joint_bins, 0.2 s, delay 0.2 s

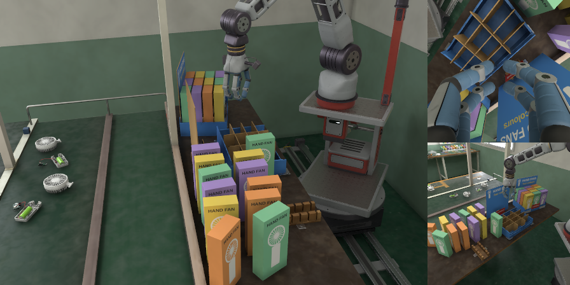R joints 24 21 99 -2 61 -19, 773 -224 284, -4 -1 -100, 100 -7 -4, 12, tips 18 -14 147, 18 14 146, -18 14 146, -18 -14 146. Torso joints 381. Base. Camera 1988 414 834, -75 -46 -47, -50 86 -4

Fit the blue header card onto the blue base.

134 134 110 130 138 151 25 128 128 128 128 128 128 128 128 128 128 128 128 128 128 128 128
